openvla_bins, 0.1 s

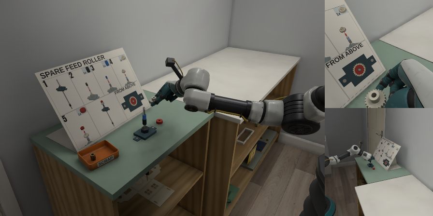R -29 -30 937, -72 58 38, 10 -46 88, 19, tips 15 22 124, 15 68 125, 6 44 64, -10 41 57, -22 41 52. Base. Camera 524, -1 -89 -46

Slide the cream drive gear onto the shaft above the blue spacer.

120 127 114 128 137 133 12 128 128 128 128 128 128 128 128 128 128 128 128 128 128 128 128 128 128
